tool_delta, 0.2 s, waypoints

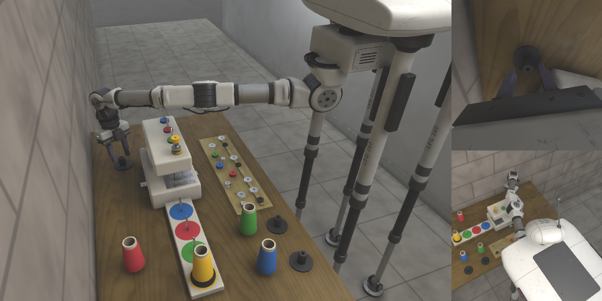R -385 726 980, 13 99 -11, 65 0 76, 46. Base. Camera 775, 0 58 81, 100 0 0

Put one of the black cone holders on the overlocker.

R503500511500500500500 B500500500
